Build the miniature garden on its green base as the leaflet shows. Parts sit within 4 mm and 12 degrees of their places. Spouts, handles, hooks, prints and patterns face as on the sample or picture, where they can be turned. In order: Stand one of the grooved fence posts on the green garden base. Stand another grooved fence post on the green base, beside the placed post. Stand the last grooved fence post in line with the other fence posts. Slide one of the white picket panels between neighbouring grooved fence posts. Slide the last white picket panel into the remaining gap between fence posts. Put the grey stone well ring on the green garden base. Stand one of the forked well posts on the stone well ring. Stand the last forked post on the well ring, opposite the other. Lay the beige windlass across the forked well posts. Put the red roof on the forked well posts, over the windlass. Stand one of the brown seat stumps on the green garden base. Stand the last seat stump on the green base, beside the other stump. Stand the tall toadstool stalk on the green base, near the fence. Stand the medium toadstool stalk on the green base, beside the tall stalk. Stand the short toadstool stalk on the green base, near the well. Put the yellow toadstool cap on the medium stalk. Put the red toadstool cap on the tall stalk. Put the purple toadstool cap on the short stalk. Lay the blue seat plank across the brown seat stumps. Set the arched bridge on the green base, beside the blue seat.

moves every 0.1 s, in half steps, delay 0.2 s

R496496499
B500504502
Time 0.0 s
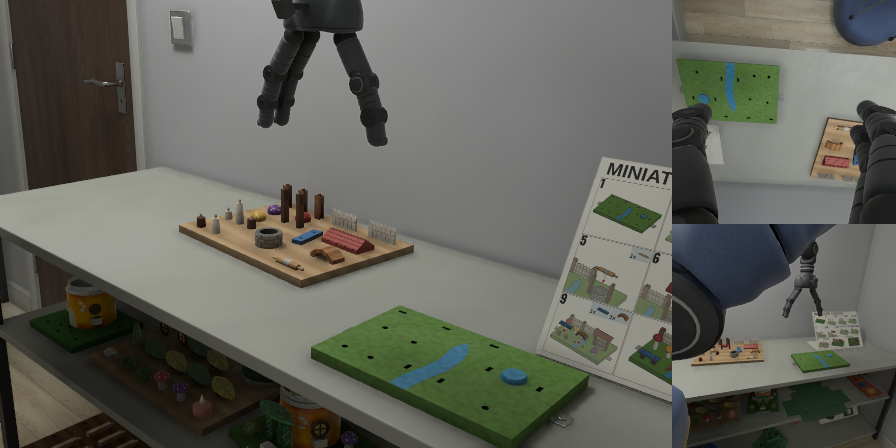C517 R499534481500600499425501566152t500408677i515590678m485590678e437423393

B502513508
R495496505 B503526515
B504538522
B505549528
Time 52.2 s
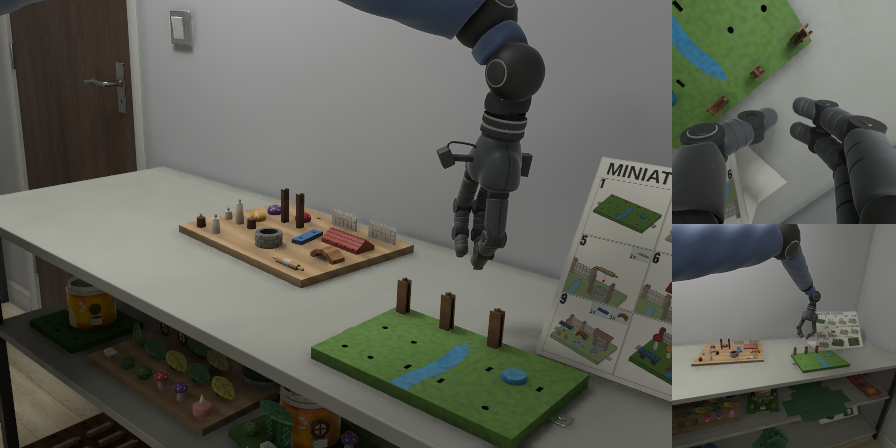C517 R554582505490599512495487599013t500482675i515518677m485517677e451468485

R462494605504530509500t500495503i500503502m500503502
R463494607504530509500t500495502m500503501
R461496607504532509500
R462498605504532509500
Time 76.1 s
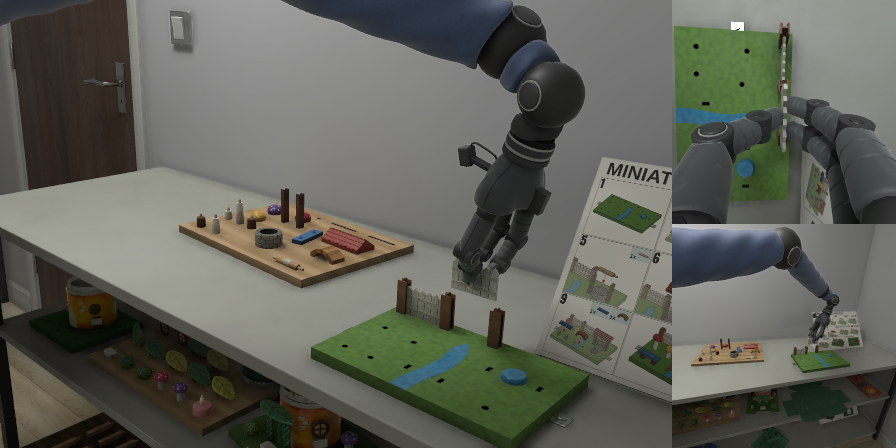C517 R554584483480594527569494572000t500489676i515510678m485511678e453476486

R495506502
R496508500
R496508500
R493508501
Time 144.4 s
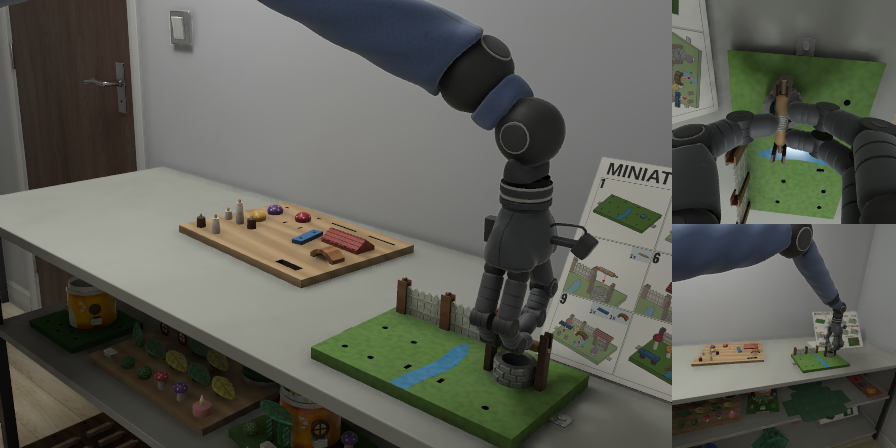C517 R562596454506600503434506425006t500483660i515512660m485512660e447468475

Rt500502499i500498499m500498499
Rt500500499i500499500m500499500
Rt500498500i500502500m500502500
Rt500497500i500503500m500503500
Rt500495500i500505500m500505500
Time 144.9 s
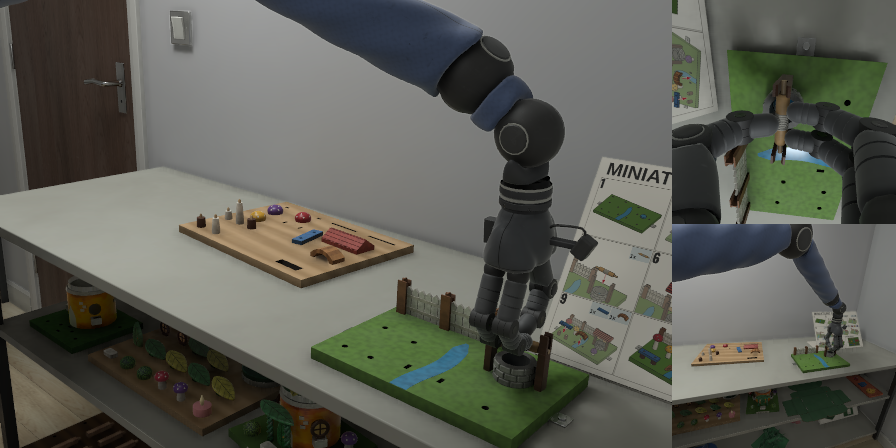C517 R562596454506600503434506425006t500483660i515512660m485512660e447469475

Rt500493500i500509500m500509500
Rt500495499i500508500m500508500
hold
hold
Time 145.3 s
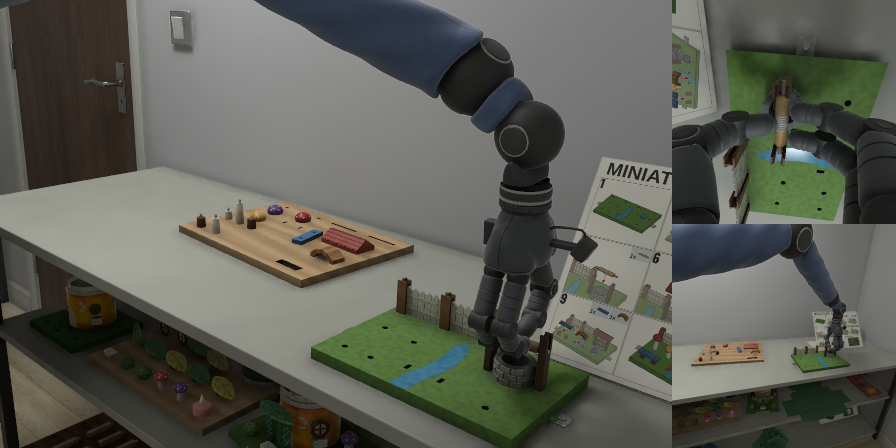C517 R562597454506600503434506425019t500477660i515518660m485518660e447469475

R497496501
hold
Rt500501500
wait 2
R495480504t500492500i500508500m500508500
R491464511500496500500t500486503i500517506m500517506
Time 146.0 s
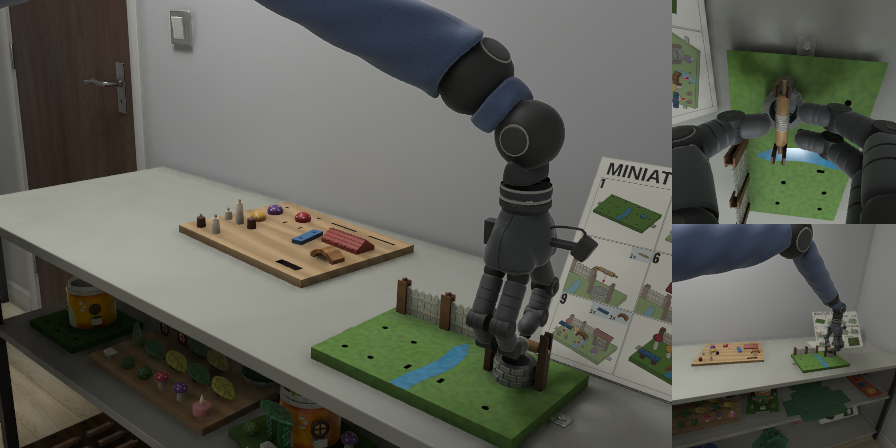C517 R562597454506600503434506425024t500476659i515522660m485522660e447469475

R483452530500490500500t500482512i500519516m500519516
R476450551498484499500t500474517i500526516m500526516
R468454574497476501500t500473514i500527511m500527511
R461460590497470501500t500475507i500522504m500521504
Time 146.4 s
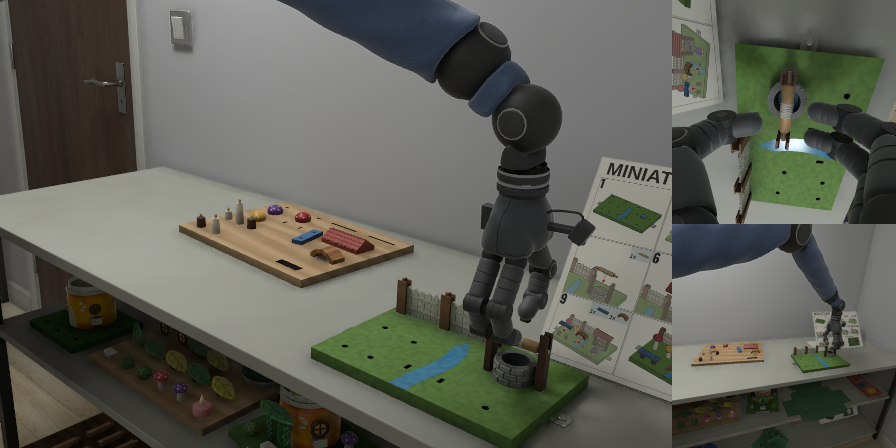C517 R561590459506600503438506422057t500461666i515540671m485540671e444459477

R456470599499468502500i500515501m500515501e491458532
R456476599499466502500e494466531
R456484599499466502500
R457486602500466500500
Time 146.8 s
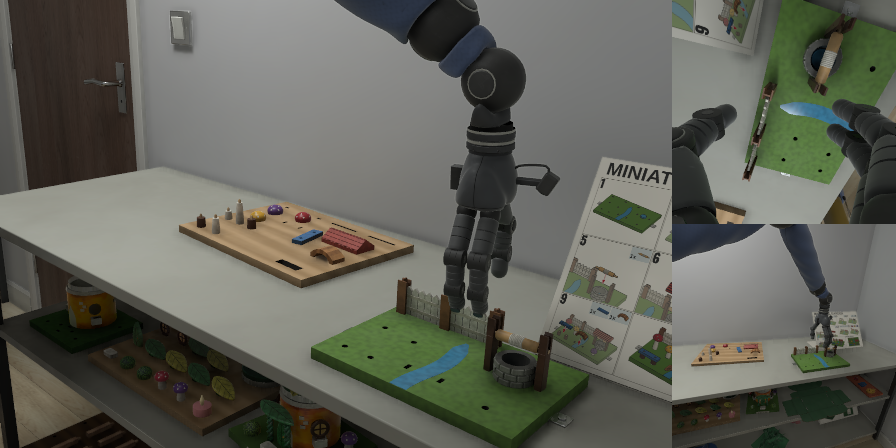C517 R552583478505600502457504410110t500432677i515565678m485565678e440445484

R454488603500466500500
R455490601499466502500
R455492601499466502500
R457494602499466502500
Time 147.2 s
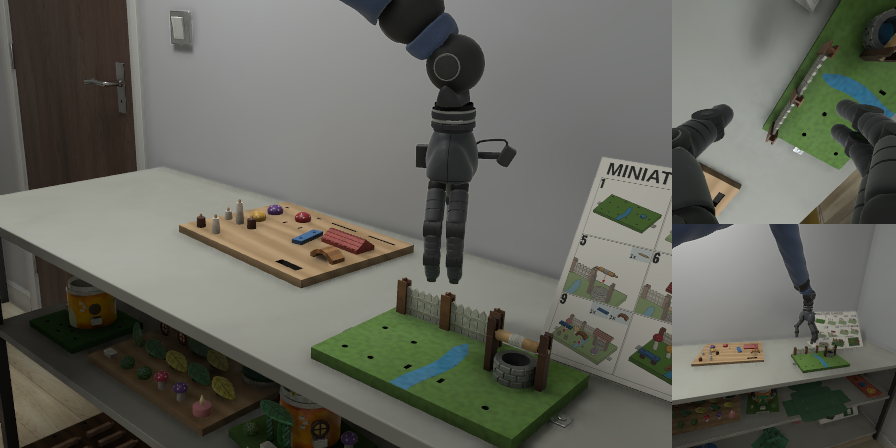C517 R543581500504600502482502402112t500432677i515567678m485567678e437435493

R455496601499466502500
R455496601500466500500
R455498601500466500500
R455498601499466502500
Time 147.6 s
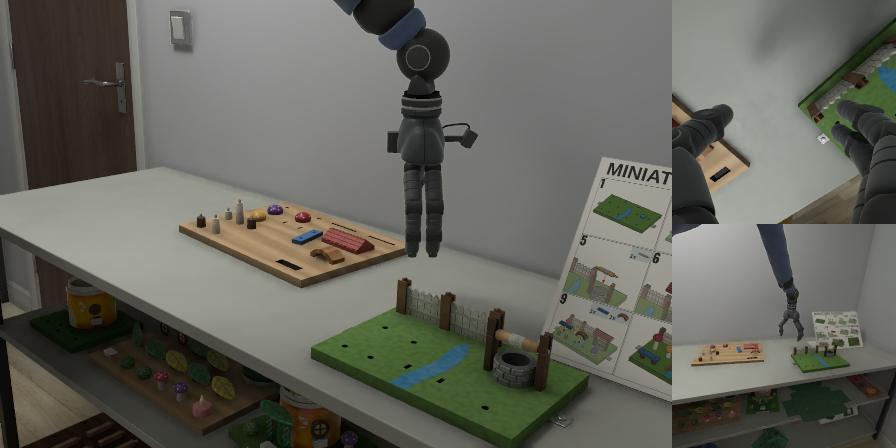C517 R534581522503600500507500400112t500432677i515567678m485567678e435429505

R455500601501466503500
R455502601501466503500
R456506599500466500500
R456510599500466500500
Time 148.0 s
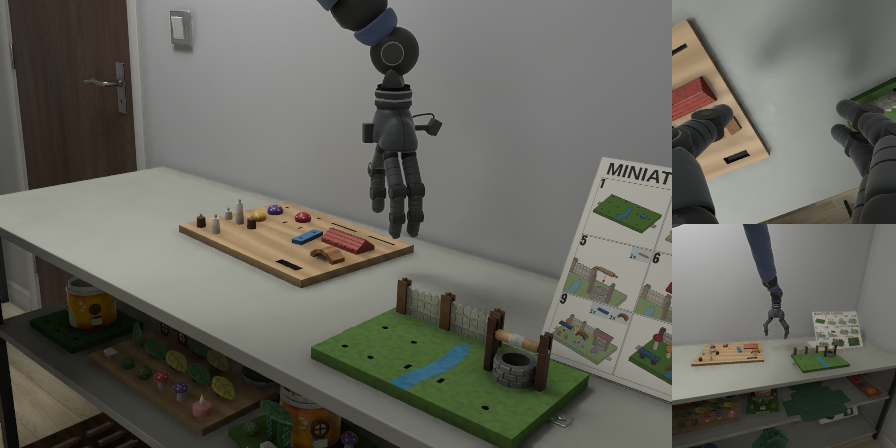C517 R525582545502600500533499406112t500432677i515567678m485567678e434424518

R456514599501468503500e518520533
R457518597501468503500e528534511
R464524581502472501500e530540508
R470528566500478500500e526534524
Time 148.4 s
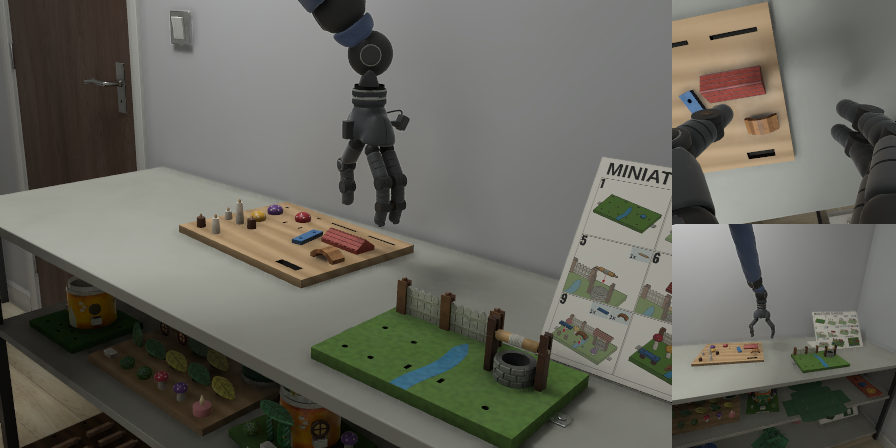C517 R516585567501600499555499417112t500432677i515567678m485567678e436426526

R478530547500484500500e522530531
R485528531500490500500
R490522513502496501500
R495514504502498501500
